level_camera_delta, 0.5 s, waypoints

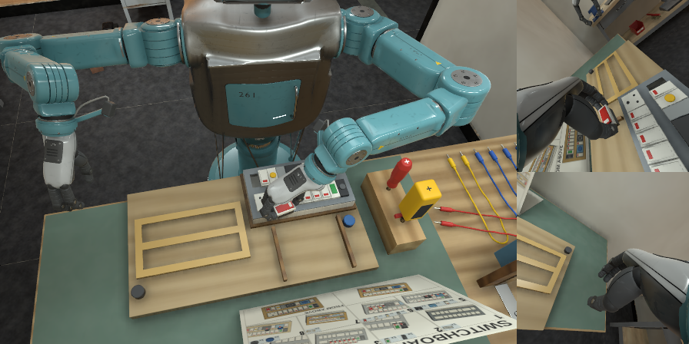R -356 660 354, 0 100 0, -17 0 -99, 44, tips 15 17 124, 21 76 126, 5 76 125. L 56 724 351, 1 100 0, 92 -1 40, 40, tips 15 -18 124, 21 -72 126, 4 -73 126. Camera 854, 0 86 52, 100 0 0

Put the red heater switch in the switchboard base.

R500500500500500500501t500500500i500499500m500500500 L473500544501589501485t502483497i499511498m500506498
